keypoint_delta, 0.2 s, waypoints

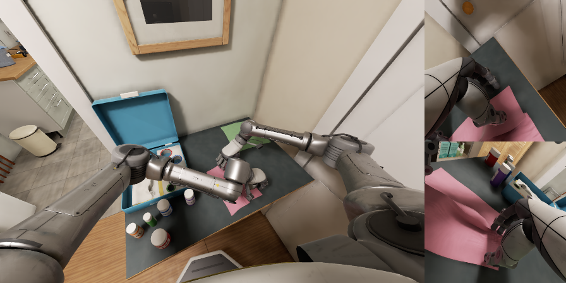R 85 635 437, -5 100 -3, -86 -6 -50, 47, tips 13 19 134, 25 83 135, 6 83 135, -11 83 131. L 191 618 294, 1 100 0, -91 1 -41, 47, tips 13 -19 134, 25 -82 135, 7 -82 135, -12 -83 131. Base. Head -12 46. Camera 662, 0 72 69, 100 0 0

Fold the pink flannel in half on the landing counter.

R500504500503500502495499497t500500500i500500500r500500500 L500502500504500502495500499t500499500i500500500m500500500r500500500 B500500500
